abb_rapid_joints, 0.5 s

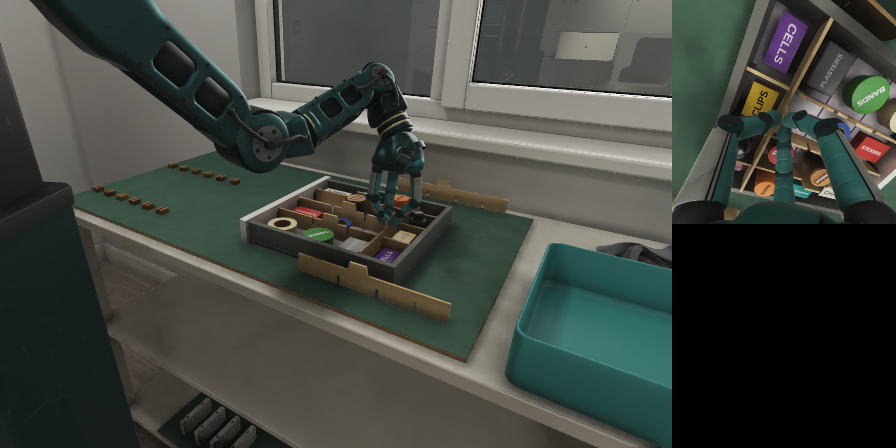R joints 41 38 71 -41 -103 -119, 389 -366 73, -14 9 -99, 47 88 1, 0, tips 0 -12 150, 4 3 151, -6 4 152. Torso joints 624. Base. Camera -342 -352 407, 89 10 -43, 12 -99 1
MoveAbsJ [40.9,37.5,71.5,-41.4,-103.2,-118.6], vmax, fine, tool0;
g_MoveTo 0.0;
Set_thumb [0.0,-12.1,150.3];
Set_index [4.4,2.5,151.0];
Set_middle [-6.1,3.5,151.5];
Set_torso [624.1];
Set_base [0.0,0.0,0.0];

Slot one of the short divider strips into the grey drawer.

MoveAbsJ [40.9,37.2,70.0,-41.1,-101.9,-117.5], vmax, fine, tool0;
g_MoveTo 14.5;
Set_thumb [0.0,4.2,141.4];
Set_index [-18.5,-10.9,132.2];
Set_middle [17.9,-10.2,131.9];
